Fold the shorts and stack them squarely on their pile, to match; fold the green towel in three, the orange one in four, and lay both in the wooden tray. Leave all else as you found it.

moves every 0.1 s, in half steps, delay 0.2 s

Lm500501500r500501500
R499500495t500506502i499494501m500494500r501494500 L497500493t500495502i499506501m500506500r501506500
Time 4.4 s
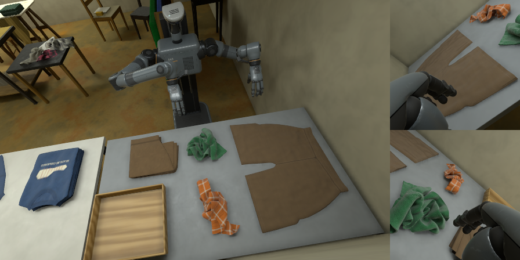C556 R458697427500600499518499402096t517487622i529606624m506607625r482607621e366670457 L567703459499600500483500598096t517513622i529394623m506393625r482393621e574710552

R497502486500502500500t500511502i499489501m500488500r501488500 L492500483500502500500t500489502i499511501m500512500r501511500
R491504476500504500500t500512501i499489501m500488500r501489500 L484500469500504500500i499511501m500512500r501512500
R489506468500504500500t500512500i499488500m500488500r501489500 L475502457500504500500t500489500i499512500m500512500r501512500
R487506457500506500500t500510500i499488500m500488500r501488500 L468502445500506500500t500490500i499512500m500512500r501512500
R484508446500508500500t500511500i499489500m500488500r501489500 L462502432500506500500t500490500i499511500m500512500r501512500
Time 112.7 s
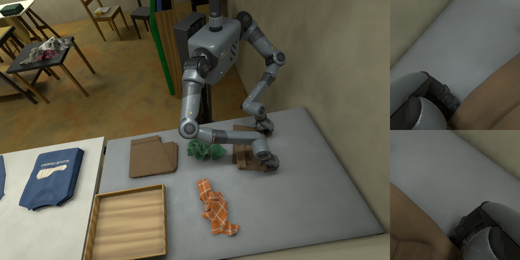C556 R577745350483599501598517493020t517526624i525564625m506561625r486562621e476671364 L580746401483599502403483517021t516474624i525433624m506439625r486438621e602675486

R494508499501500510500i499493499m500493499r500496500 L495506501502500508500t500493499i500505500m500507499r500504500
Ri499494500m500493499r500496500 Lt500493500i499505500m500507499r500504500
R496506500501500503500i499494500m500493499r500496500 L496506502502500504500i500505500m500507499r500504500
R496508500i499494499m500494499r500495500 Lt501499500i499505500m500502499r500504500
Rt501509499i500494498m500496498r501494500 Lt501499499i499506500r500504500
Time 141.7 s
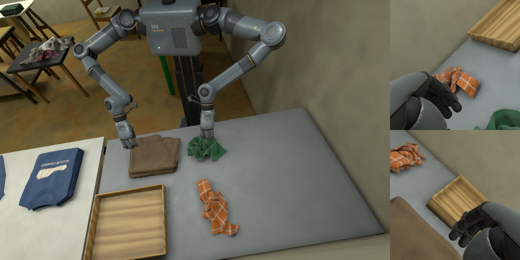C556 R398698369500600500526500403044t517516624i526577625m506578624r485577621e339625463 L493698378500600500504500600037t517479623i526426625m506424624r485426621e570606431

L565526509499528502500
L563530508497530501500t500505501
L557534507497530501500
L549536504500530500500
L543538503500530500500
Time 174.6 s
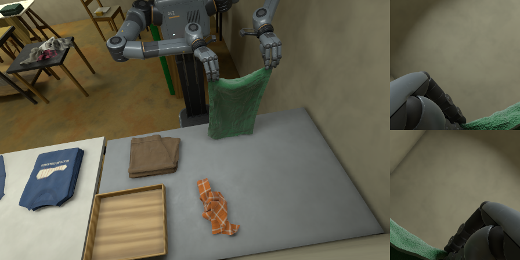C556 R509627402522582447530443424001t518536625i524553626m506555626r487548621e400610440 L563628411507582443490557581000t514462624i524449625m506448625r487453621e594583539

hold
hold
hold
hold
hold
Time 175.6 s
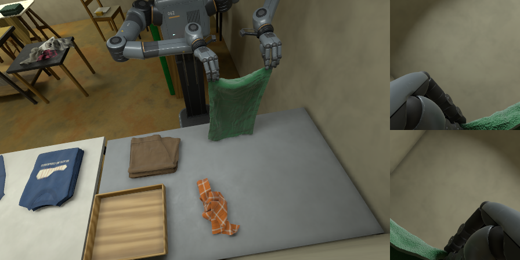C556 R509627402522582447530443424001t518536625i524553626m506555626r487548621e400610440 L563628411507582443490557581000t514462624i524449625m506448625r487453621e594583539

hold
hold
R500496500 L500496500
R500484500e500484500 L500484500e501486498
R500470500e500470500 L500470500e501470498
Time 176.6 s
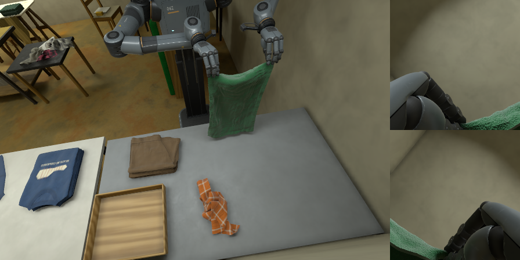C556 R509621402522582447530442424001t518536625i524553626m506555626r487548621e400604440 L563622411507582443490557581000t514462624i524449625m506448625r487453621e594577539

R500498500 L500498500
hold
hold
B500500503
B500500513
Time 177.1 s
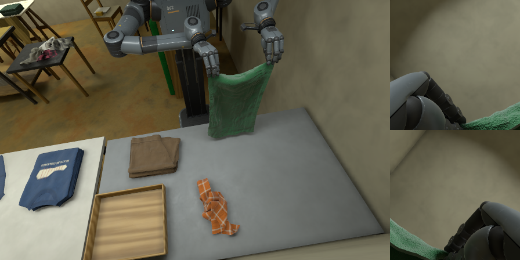C556 R509621402522582447530443424001t518536625i524553626m506555626r487548621e400604440 L563622411507582443490557581000t514462624i524449625m506448625r487453621e594577539

B500500530
R503500502499498502500 L503500502 B500500548
B500500561
R507498507 L507500507 B500500565
B500500562
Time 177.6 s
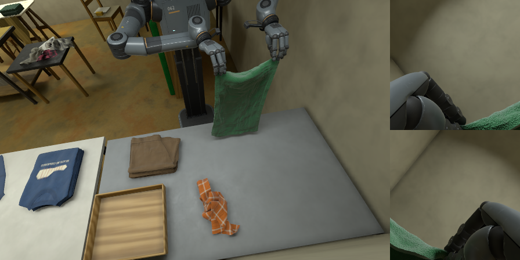C556 R519621405526582449536443427001t518536625i524553626m506555626r487548621e408604435 L572622419512582444484557580000t514462624i524449625m506448625r487453621e593577549

B500500553
B500500539
R493500496 L493498496 B500500521
R494500494 L494498494
L494500494
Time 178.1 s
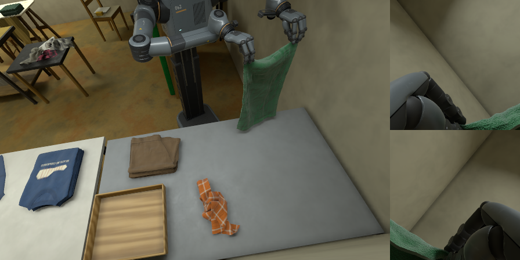C556 R548621421536582455552442437001t518536625i524553626m506555625r487548621e433604425 L597622445523582447467557575000t514462624i524449625m506448625r487453621e589577576

hold
hold
R499498502
hold
hold
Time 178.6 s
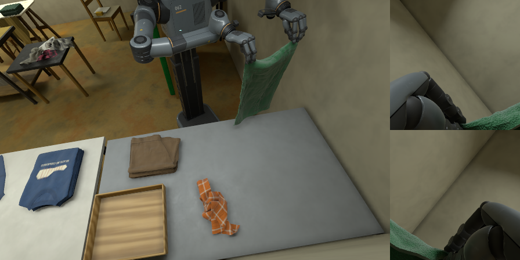C556 R549621420537582455552442437001t518536625i524553626m506555625r487548621e433604425 L597622445524582448466557575000t514462624i524449625m506448625r487453621e589577577

hold
hold
hold
hold
hold
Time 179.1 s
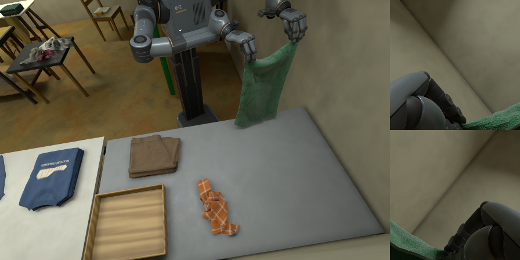C556 R548621421536582455552442437001t518536625i524553626m506555625r487548621e433604425 L597622445523582448466557575000t514462624i524449625m506448625r487453621e589577577

hold
hold
hold
hold
hold
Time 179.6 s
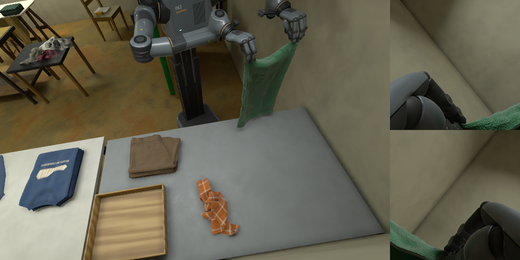C556 R549621421536582455552442437001t518536625i524553626m506555625r487548621e433604425 L597622446523582448466557575000t514462624i524449625m506448625r487453621e589577577

hold
hold
hold
hold
L498500499
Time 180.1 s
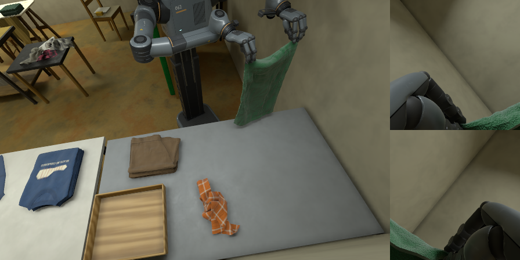C556 R549621421537582455552442437001t518536625i524553626m506555625r487548621e433604425 L597622446523582448466557575000t514462624i524449625m506448625r487453621e589577577

hold
hold
hold
hold
hold
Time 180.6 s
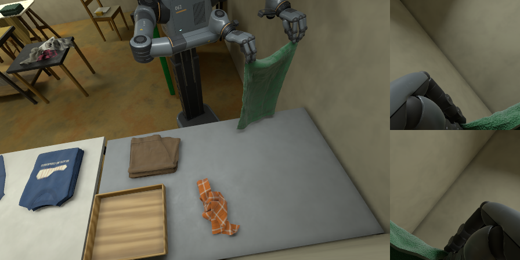C556 R549621421537582455552442437001t518536625i524553626m506555625r487547621e433604425 L597622445524582448466557575000t514462624i524449625m506448625r487453621e589577577

hold
hold
hold
hold
hold
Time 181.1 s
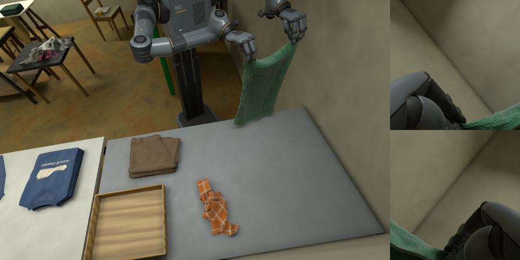C556 R549621421536582455552442437001t518536625i524553626m506555625r487548621e433604425 L597622445523582448466557575000t514462624i524449625m506448625r487453621e589577577

hold
hold
hold
hold
hold
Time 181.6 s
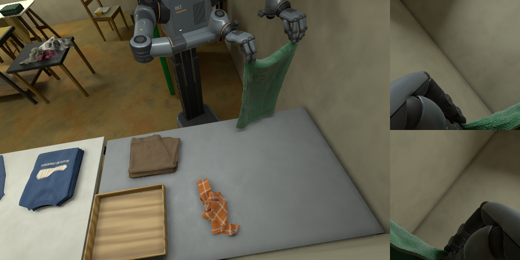C556 R549621421536582455552442437001t518536625i524553626m506555625r487548621e433604425 L597622445523582448466557575000t514462624i524449625m506448625r487453621e589577577

hold
hold
hold
hold
hold
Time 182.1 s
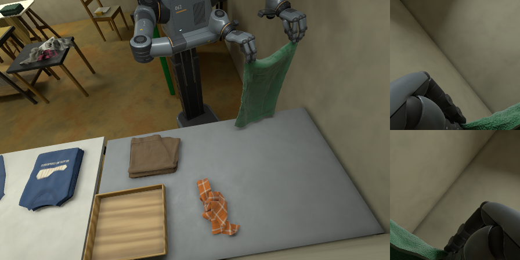C556 R549621421536582455552442437001t518536625i524553626m506555625r487548621e433604425 L597622445523582448466557575000t514462624i524449625m506448625r487453621e589577577

hold
hold
R499500506500504500500 L505498499500504500500
R497500512500508500500 L510498495500508500500
R497498520500510500500 L516500489500512500500
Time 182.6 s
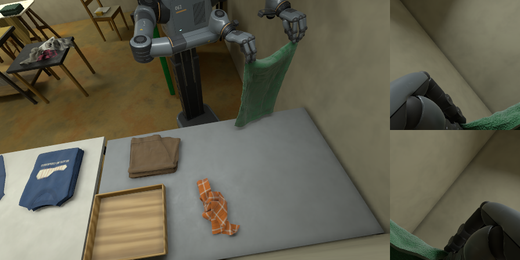C556 R549621421536582455552442437001t518536625i524553626m506555625r487548621e433604425 L597622445523582448466557575000t514462624i524449625m506448625r487453621e589577577

R499498525500514500500 L520500482500518500500
R498500527499520502500 L524498477498524499500
R496500526499524502500 L525498475498526499500
R498500518500520500500 L518502478500522500500
R499502509500514500500 L510502480502518501500
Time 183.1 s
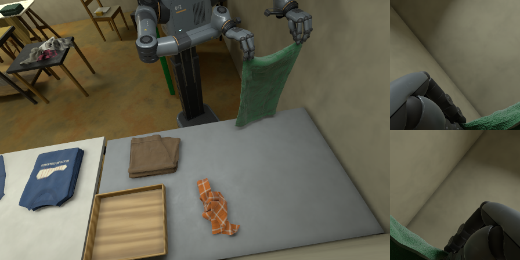C556 R547621426531582451544443431001t518536625i524553626m506555626r487548621e440605426 L601622441516582445478558579000t514462624i524449625m506448625r487453621e590578575

R498502503500512500500 L506502483502514501500
R498504499502508501500 L505504480502508501500
R501508491505504503500e504496500 L506508475503504499500
R502514482505502503500 L504508470504502500500
R503518476505500503500 L506516471506500501500
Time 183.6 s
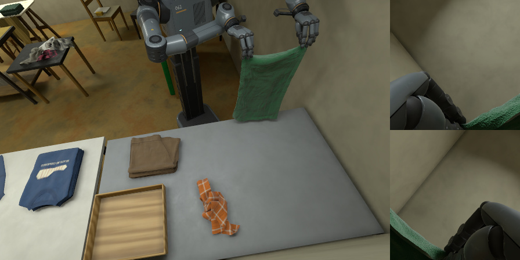C556 R547622428524582448534443425001t518536625i524553626m506555626r487547621e448607428 L605623437507583444489556582000t514462624i524449625m506448625r487453621e593583570

R503524472505500503500 L503522472
R504526467506500501500 L502528473504498500500
R505528468506500501500 L506530475506498501500
R505528465505500503500 L507526474504500500500
R505530465505500503500 L504530474506500501500
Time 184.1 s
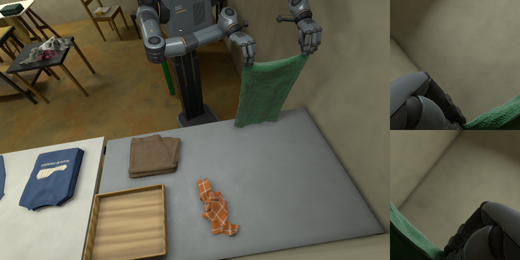C556 R548627422521586453535448422001t518536625i524553626m506555626r487548621e446608427 L606629428506585448489552585000t514462624i524449625m506448625r487453621e596582560

R505530465506500501500e489502498 L504528474507500500500
R505526468 L505524473505500499500e505510465
R505524473503498502500 L504524474504500500500
R504524474505498503500 L506524475504500500500
R504522474504500500500 L505520473504500500500
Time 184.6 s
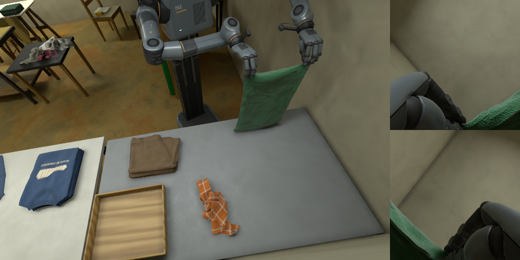C556 R550635412519588457536453419001t518536625i524553626m506555625r487548621e444609427 L607636421506588453490547588000t514462624i524449625m506448625r487453621e597584550

R504522474504500500500 L505524473504498500500
R504524474503500502500 L505522473504500500500
R504524474503500502500 L504522474504500500500
R504522474503500502500 L504524474504500500500
R504522474506500501500 L505522473504500500500
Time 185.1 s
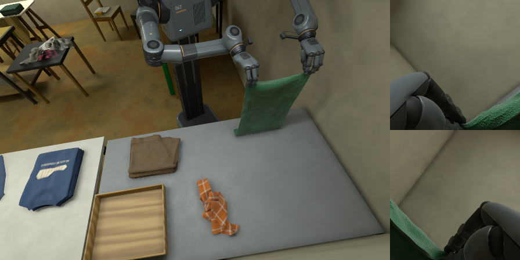C556 R551642405518590461537457418001t518536625i524553626m506555625r487548621e444612427 L609643414506590457489543590000t514462624i524449625m506448625r487453621e597587541

R504524474 L504524474504500500500
R502524473503500502500e502502501 L504522474504500500500
R502524473503500502500e504498500 L505522473504500500500
R505522473503500502500 L505524473504498500500
R505522473503500502500 L504524474504498500500
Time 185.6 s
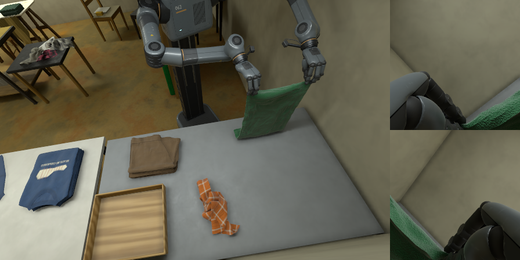C556 R552649398516592464538461416001t518536625i524553626m506555625r487548621e444613428 L610650407505592462489539592000t514462624i524449625m506448625r487453621e596591532

R504524474506500501500 L506522475
R503524476 L506524475504500500500
R504522474503500502500 L504524474504500500500
R502524473503500502500 L504522474504500500500
R503522476504500500500 L505522477504500500500
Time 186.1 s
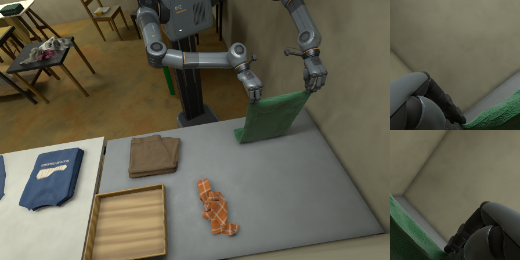C556 R554656391514594468538465414001t518536625i524553626m506555625r487548621e446615429 L612657399504594466488535593000t514462624i524449625m506448625r487453621e594596523

R503518480503500502500 L503518480503500499500
R502512485502500501500 L502514485
R501508491 L502508489501500498500
R500504496 L500504496
hold
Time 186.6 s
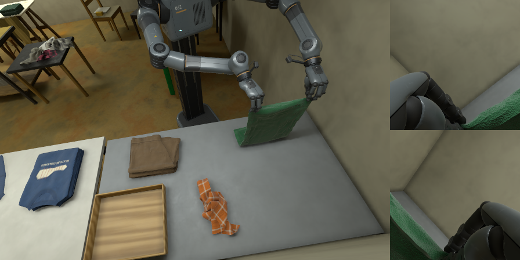C556 R555661384513595471539469413001t518536625i524553626m506555625r487548621e448616430 L612662393504595469488532594000t514462624i524449625m506448625r487453621e590602515

hold
R499498502502500501500
hold
hold
R500500500
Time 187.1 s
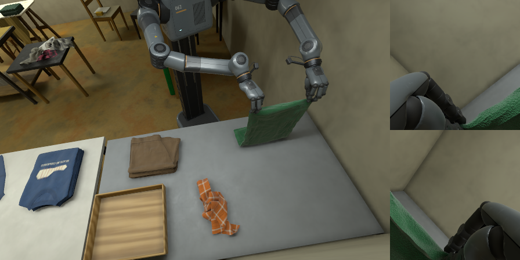C556 R555662384513595471539469413001t518536625i524553626m506555625r487548621e448616430 L613663393504595469489531594000t514462624i524449625m506448625r487453621e590603514

hold
hold
hold
R499498502
R498498503 L499500502 B501500499
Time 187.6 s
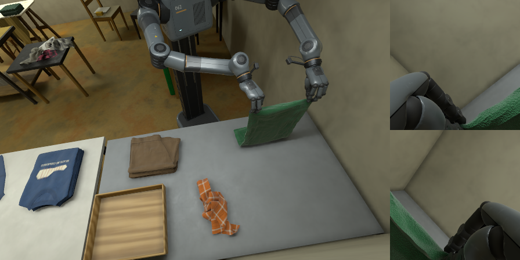C556 R555662384512595472539469413001t518536625i524553626m506555625r487548621e449616430 L613663393504595469489531594000t514462624i524449625m506448625r487453621e590603514

R497500505 L497500505 B503500499
R496500507 L498500508502500501500 B504500498
R498500508 L499500509 B504500498
R496500510 L498500511 B505500498
R497500512e497496498 L496498514 B506500498
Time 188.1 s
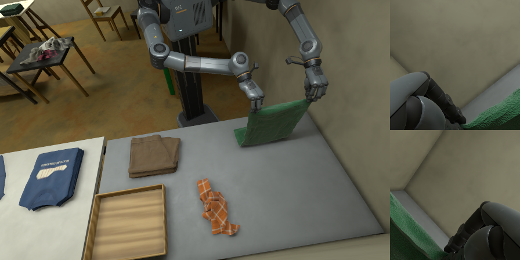C556 R555662384512595472539469413001t518536625i524553626m506555625r487548621e448617429 L612663393504595469489531594000t514462624i524449625m506448625r487453621e591602513

R498500515500498500500e495494497 L497496517500498500500 B507500497
R497500517 L496498518 B508500497
R496500518 L496500518 B509500497
R496500518 L496502521 B510500497
R498500522500498500500 L497500524500498500500 B510500496
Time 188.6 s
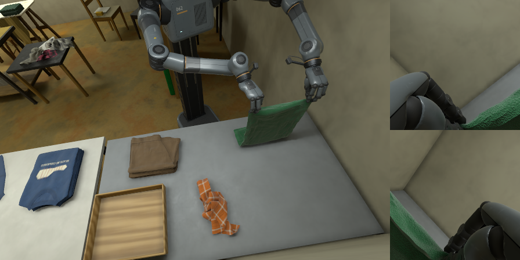C556 R554662384513595472539469413001t518536625i524553626m506555625r487547621e448616425 L612662392504595470489531594000t514462624i524449625m506448625r487453621e594599513

R497500524 L496500526 B511500496
R495500527 L494498529 B512500496
R495498527500498500500 L495500532 B513500496
R497500528 L496500530500498500500 B513500495
R497500528 L495500532 B514500495
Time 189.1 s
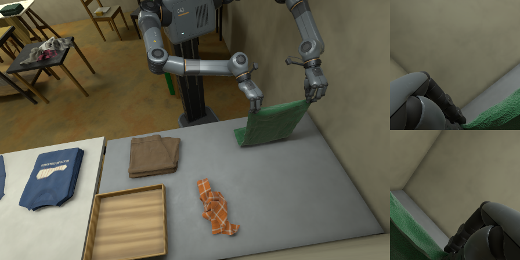C556 R554662384513595472538469413001t518536625i524553626m506555625r487547621e447617420 L612663392504595469489531594000t514462624i524449625m506448625r487453621e599595512

R496500530502498501500e497494498 L495500535 B514500495
R496500533 L496500537500498500500 B515500495
R497500536500498500500 L496498537 B515500495
R496500537500498500500 L496500537 B516500495
R495498535500498500500 L495502539502498501500 B516500495
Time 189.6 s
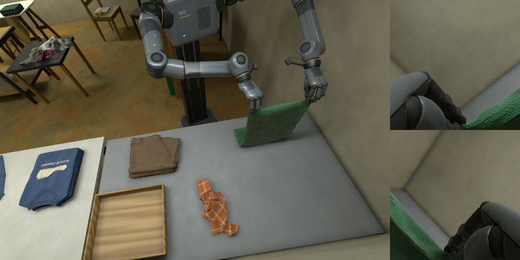C556 R554662383512595472538469413001t518536625i524553626m506555625r487548621e447617414 L611663392504595469489531594000t514462624i524449625m506448625r487453621e604589511

R495498535500498500500 L495500539 B517500494
R495500535 L495498539500498500500 B517500494
R494502536502498501500 L494500541 B517500494
R498500538 L494500541500498500500 B517500495
R498498538500496500500e503498499 L496500542 B517500494
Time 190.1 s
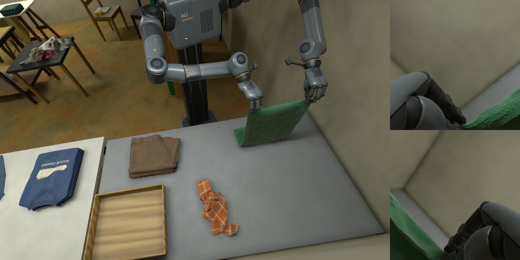C556 R553662383513595471538469413001t518536625i524553626m506555625r487548621e447619407 L611663392504595469489531594000t514462624i524449625m506448625r487453621e608584508

R498498538 L496500542502498501500 B517500494
R496498537 L496500542502498501500 B517500494
R496500537500498500500 L496498542500498500500 B517500495
R496500537 L494502544500498500500 B517500494
R496500537502498501500 L496500542500498500500e495482527 B517500494
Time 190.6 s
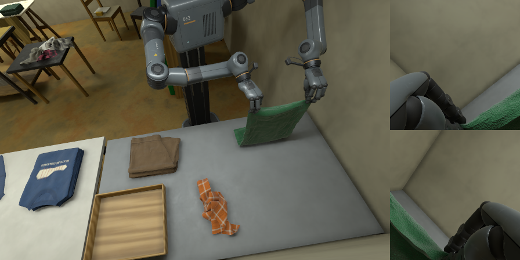C556 R554662384513595472538469413001t518536625i524553626m506555625r487548621e449620399 L611663392503595469489531594000t514462624i524449625m506448625r487453621e612580505

R497500536502496501500 L495500539e494482525 B517500494
R497500536 L495500539500498500500e496488530 B516500495
R497500536500498500500 L495502539502498501500e497494536 B516500495
R497500536 L497500540502498501500 B515500495
R498500534499498502500 L498500538500498500500 B515500495
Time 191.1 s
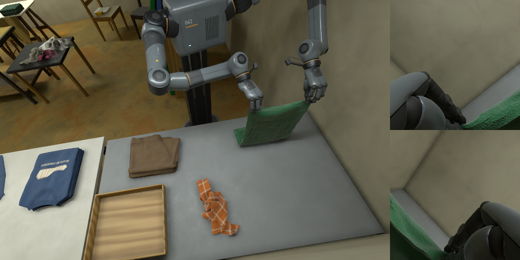C556 R554662383513595472538470413001t518536625i524553626m506555625r487548621e451622392 L611663392504595469490531594000t514462624i524449625m506448625r487453621e614576503

R497500531499498502500 L497500536500498500500 B514500495
R497498531500498500500e505496499 L496500533500498500500 B514500495
R497498528500498500500e504500500 L495500532500498500500 B513500495
R498498527500498500500e506502501 L496500533 B513500496
R498500529 L497500531502498501500 B512500496
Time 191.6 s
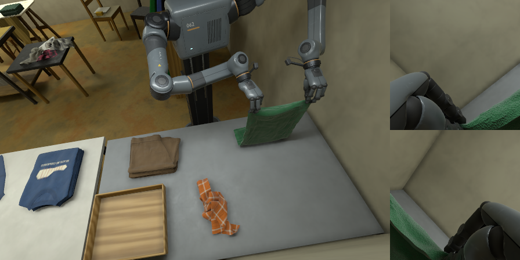C556 R554662384512595472538469413001t518536625i524553626m506555625r487547621e453623386 L612663392504595469489531594000t514462624i524449625m506448625r487453621e616576503

R499500528500498500500 L498500529 B511500497
R500500523 L498502529500498500500 B510500497
R498498522500498500500 L498500527 B510500497
R497500520 L498498522500498500500 B509500497
R497500517 L498500518 B508500497
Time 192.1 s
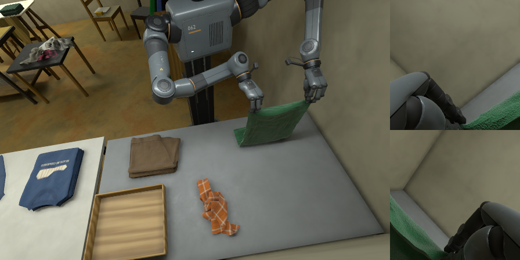C556 R554662384512595472538469413001t518536625i524553626m506555625r487547621e456624381 L612663392503595469489531595000t514462624i524449625m506448625r487453621e616579505

R498498515500498500500 L498500518 B507500497
R499498513 L498500518501498498500 B506500498
R500500512 L500500516 B505500499
R500500512 L501500514 B504500499
R501500510 L501498510 B503500499
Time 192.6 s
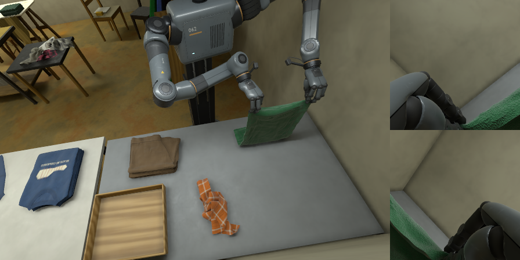C556 R554662384513595472538469413001t518536625i524553626m506555625r487548621e457626378 L612663392504595470489531595000t514462624i524449625m506448625r487453621e616581507

L500500507 B502500500
R501500503500498500500 L501500505
R501500503
hold
hold
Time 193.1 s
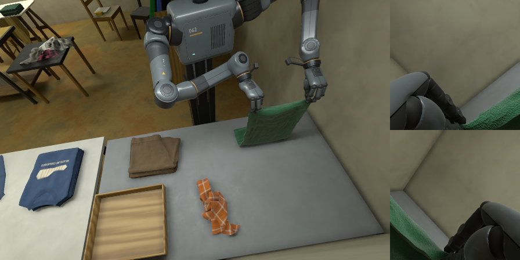C556 R554662384513595472538469413001t518536625i524553626m506555625r487548621e458626377 L612663393504595470489531595000t514462624i524449625m506448625r487453621e616582508

hold
hold
hold
R500504496 L500502496
R501508491 L502506492
R502512485502500501500 L503512488
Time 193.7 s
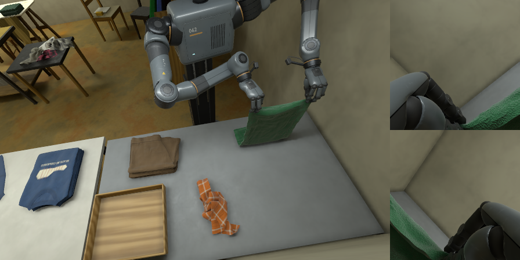C556 R555662384513595472539469413001t518536625i524553626m506555625r487548621e458626377 L612663393504595470489531595000t514462624i524449625m506448625r487453621e615582508

R503516480 L504518482502500501500
R504522474502500501500 L505522477
R506526471 L505524473503500499500
R504526470503500499500 L506526471503500499500e515492446
R504526470503500499500 L506526471e512500453
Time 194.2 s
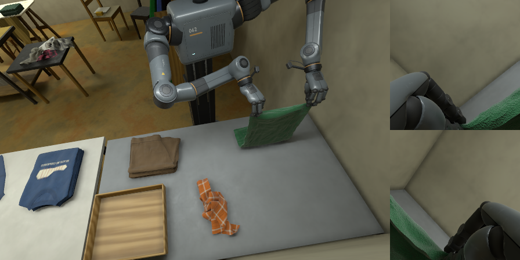C556 R556666380512595472539470413001t518536625i524553626m506555625r487548621e457627377 L614667389504595470489530595000t514462624i524449625m506448625r487453621e618579500

R504526470502500501500 L505526473502500501500e510508457
R505526473502500501500 L508522472502500501500e509514459
R505526473502500501500 L507526474e509514463
R506526471502500501500 L507526474503500499500e507518465
R506526471502500501500 L507526474e506520464
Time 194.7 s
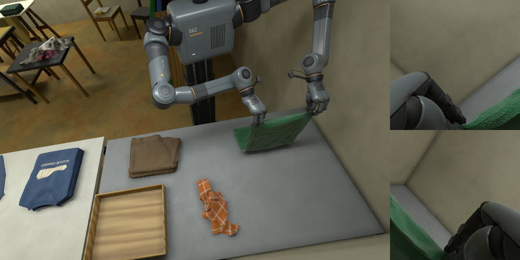C556 R557673372512596474539472412001t518536625i524553626m506555625r487548621e455628377 L615674381503596473489528595000t514462624i524449625m506448625r487453621e621580487

R506526471502500501500 L507526474e505522468
R505526473502500501500 L507526474503498499500e505526473
R505526473503500499500 L507526474e504524474
R503528472503500499500 L507526474
R504528470502500501500 L506526471500500500500
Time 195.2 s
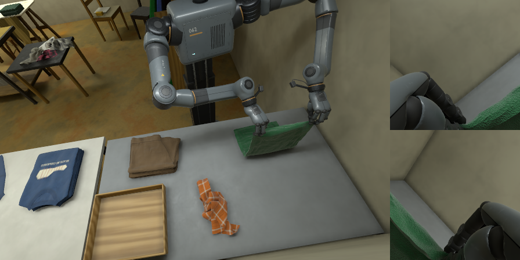C556 R559680364510596476539474412001t518536625i524553626m506555625r487548621e456628378 L617681375503597474489526596000t514462624i524449625m506448625r487453621e623586478

R504526470502500501500 L506528471502500501500
R505526473502500501500e509500501 L507528474503500499500
R505526473502500501500e509498501 L507526474503500499500
R505526473502500501500 L505526473
R503528472503500499500 L505526473
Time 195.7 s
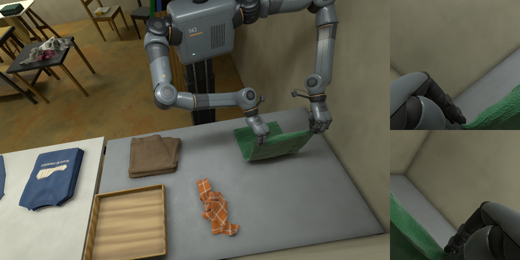C556 R560687357510597478539476411001t518536625i524553626m506555625r487548621e457630378 L618689367503597476488524596000t514462624i524449625m506448625r487453621e624593469

R503528472503500499500 L507528474503500499500
R505526473502500501500 L507526474
R505526473 L506526471502500501500
R505526473502500501500 L507528474502500501500
R505528473 L507528474503500499500
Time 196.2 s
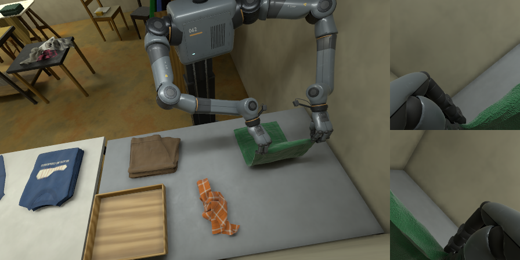C556 R562696348509598480540478411001t518536625i524553626m506555625r487548621e460631380 L620697359503598479488522597000t514462624i524449625m506448625r487453621e622601462

R503528472502500501500 L507528474
R503528472 L505528473
R505528473502500501500e520500505 L507528474503500499500
R505528473 L508526472
R505526473503500499500 L506528471
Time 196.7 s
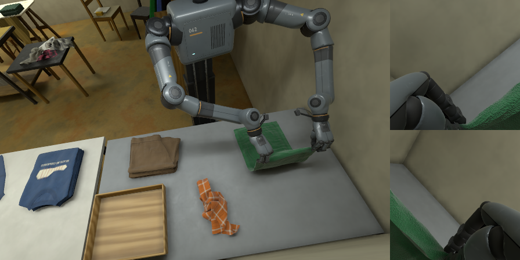C556 R564704340508598482540480410001t518536625i524553626m506555625r487548621e464634382 L621705351502598480488520597000t514462624i524449625m506448625r487453621e620612457

R504526474 L507528474502500501500
R503522476502500501500 L505524477
R503520480 L504520482501498498500
R502514485 L503516488
R501510491 L502508489
